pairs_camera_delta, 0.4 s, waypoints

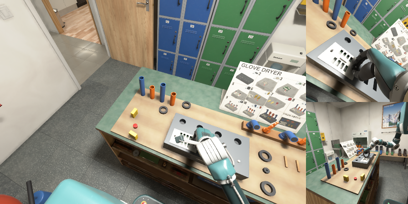R 201 192 649, 0 62 78, 32 -74 59, 17, tips 14 31 124, 23 64 125, 6 62 125, -10 41 57, -22 41 52. Base. Camera 731, 0 -62 -79

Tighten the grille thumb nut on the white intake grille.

position x=-2 y=+0 z=+1 rotation rx=+0.4 ry=+20.8 rz=+26.3 grip=+1 thumb thumb_x=+0 thumb_y=-1 thumb_z=+0 index index_x=+0 index_y=+1 index_z=+0 middle middle_x=+0 middle_y=+1 middle_z=+0 ring ring_x=+0 ring_y=+0 ring_z=+0 little little_x=+0 little_y=+0 little_z=+1 | base forward=+0 left=+0 turn_left=+0.0
